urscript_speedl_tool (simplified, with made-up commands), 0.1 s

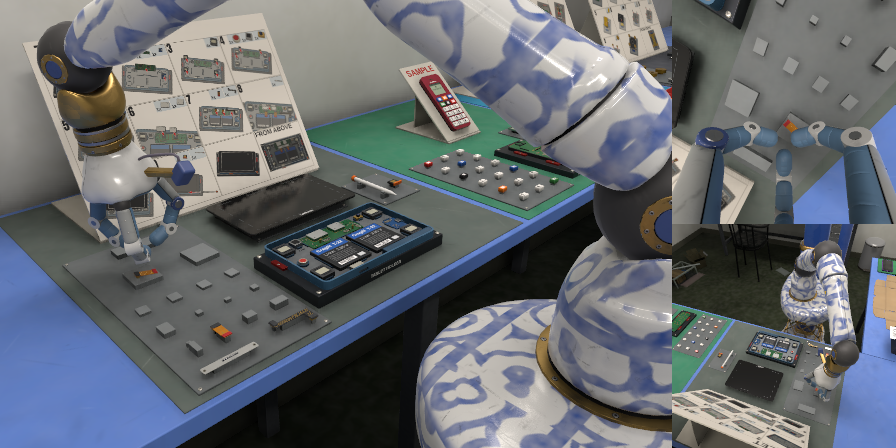R -246 379 689, 12 99 11, -72 17 -67, 17, tips 0 -16 133, 15 8 132, -14 8 132. Base. Camera 419, 0 45 89, 100 1 0

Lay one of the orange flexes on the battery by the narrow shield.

speedl(in_tool([0.013, -0.003, 0.023, 0.00, 0.06, 0.33]), a=5)
rq_move(223)
set_thumb([0.000, 0.000, 0.000])
set_index([0.000, 0.000, 0.000])
set_middle([0.000, 0.000, 0.000])
set_base([0.000, 0.000, 0.00])
